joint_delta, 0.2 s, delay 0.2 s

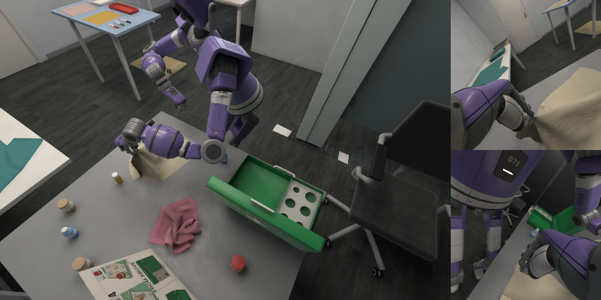R joints 78 36 -77 133 83 -72 -37, 228 8 908, 0 0 -100, -59 81 0, 0, tips 16 43 124, 24 52 125, 6 51 125, -10 40 62. L joints 49 46 -23 109 63 -73 -13, 492 202 908, 0 0 -100, -71 70 0, 0, tips 15 -37 124, 24 -48 125, 3 -45 124, -10 -43 56. Torso joints 447. Base. Camera 304 873 1648, -22 -57 -79, -94 35 1

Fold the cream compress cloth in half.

R493501497489494505491500t500498500i500502500m500504500r500501499 L500500500500501500500500t502482493i497509496m502506496r500500500
